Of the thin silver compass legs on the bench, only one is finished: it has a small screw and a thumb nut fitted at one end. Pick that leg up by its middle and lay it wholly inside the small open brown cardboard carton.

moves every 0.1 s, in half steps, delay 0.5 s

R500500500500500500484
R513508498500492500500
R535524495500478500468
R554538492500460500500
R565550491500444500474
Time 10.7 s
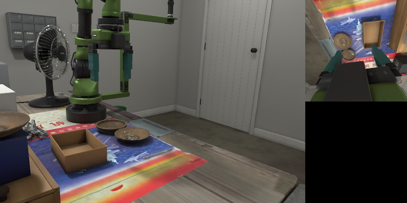C514 R472524416500600500423500436094e437448483

R567556492500434500500
R563556491500430500482
R557556491499430498500
R552558492499430498500
R547562495500430500500
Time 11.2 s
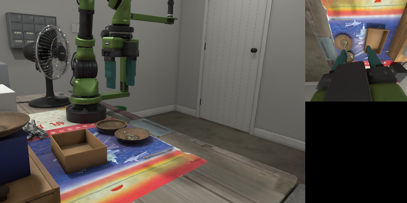C514 R480530415500600500439500420055e440450479

R545566494500430500500
R541572495500432500500
R535578495498436499500
R528572497499446498500
R518558497501462498500
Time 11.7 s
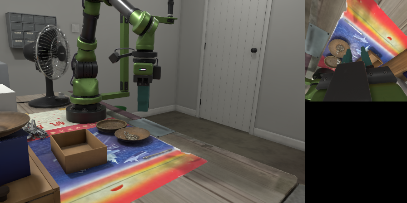C514 R496546413500600500501500400030e449455467

R509538498500478500500
hold
R500502500
hold
hold
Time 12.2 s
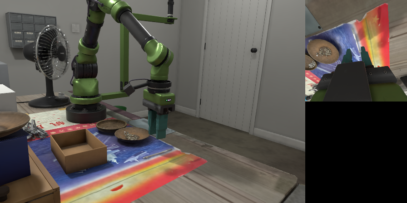C514 R506566412500600500556500417030e457464455

hold
R500518500
R500536500
R499542502
R502534501500500500490
R502526501
R500516500
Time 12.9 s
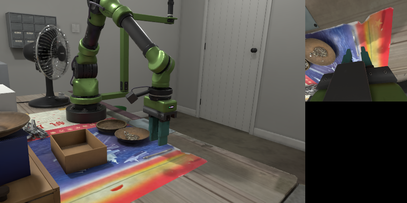C514 R507569411500600500561500421030e458466452

R500508500
hold
R500502500500500500480
hold
hold
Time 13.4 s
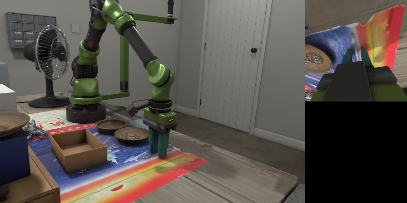C514 R507579411500600500561500421023e461470449

hold
hold
hold
R498486499
R498466499
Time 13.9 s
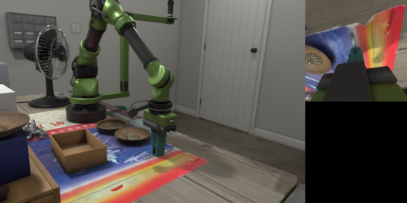C514 R507579411500600500561500421005e461471449

R496446499
R492438500
R484444499
R480456498
R486476498
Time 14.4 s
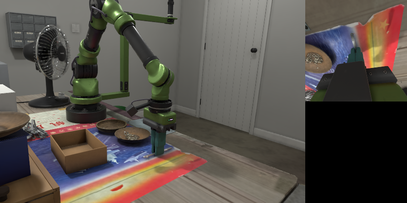C514 R506577411500600500561500421005e461470449

hold
hold
hold
R480496496500512500500
R458492494500528500500
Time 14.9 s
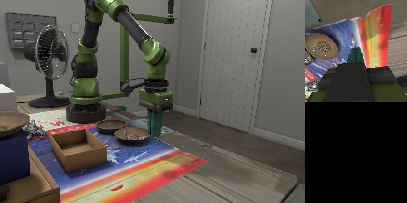C514 R503563411500600500561500421005e455463455

R438488493500544500500
R427488492500558500500
R424490491500566500500
R427492492500568500500
R431494493500568500500
R433496494502568501500
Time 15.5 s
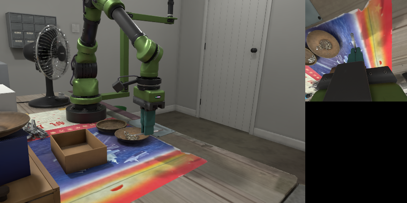C514 R497562410500600500549500413005e453462456

R432498491502568501500
R432498491500568500500
R429502492499566502500
R426508491499566502500
R426522491500564500500
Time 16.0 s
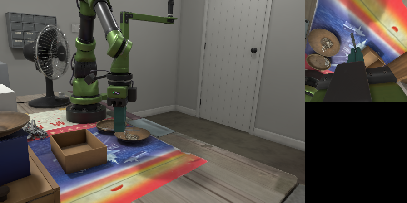C514 R477559408500600500488500401005e446456462

R432538491500554500500
R454554495500532500500
R478560498
R492552500
R500540500
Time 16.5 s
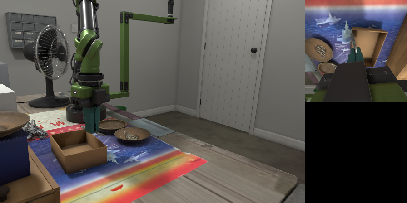C514 R457561406500600500431500427005e442454465

R500528500
R500518500
R500510500
hold
hold
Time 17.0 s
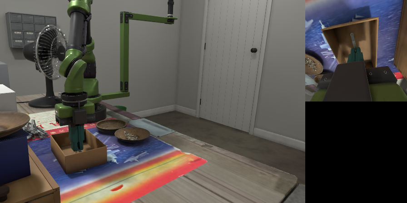C514 R449574405500600500418500443005e441458457

hold
R500500500500502500515
hold
R500500500500500500500
hold
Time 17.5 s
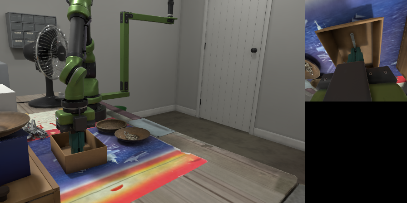C514 R449578405500600500418500442005e442460454

hold
hold
R500482500500500500524
R500452500
R500424500
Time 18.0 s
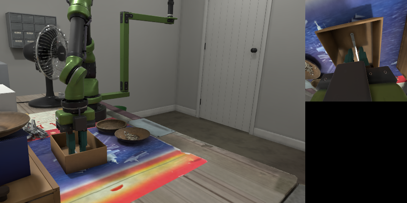C514 R449578405500600500418500443020e442460454

R500404500
R500400500
R500410500
R500438500
R500474500
hold
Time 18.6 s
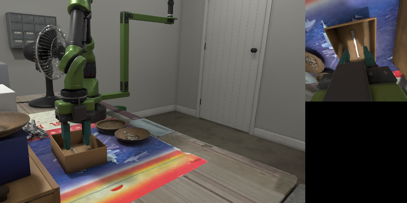C514 R449568405500600500418500443044e441456460

R500500500
R500500500
hold
hold
hold
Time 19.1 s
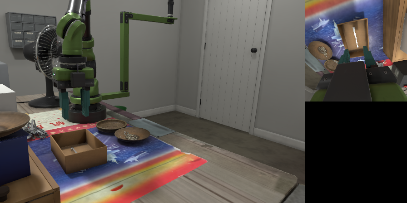C514 R449549405500600500418500443044e438452471

hold
hold
hold
hold
hold
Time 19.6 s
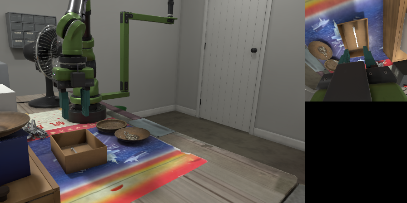C514 R449549405500600500418500443044e438452471

hold
hold
hold
hold
hold
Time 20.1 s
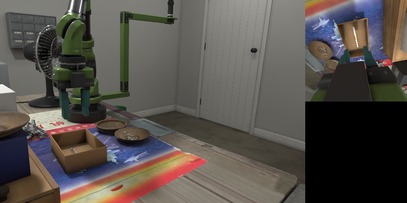C514 R449549405500600500418500443044e438452471

done
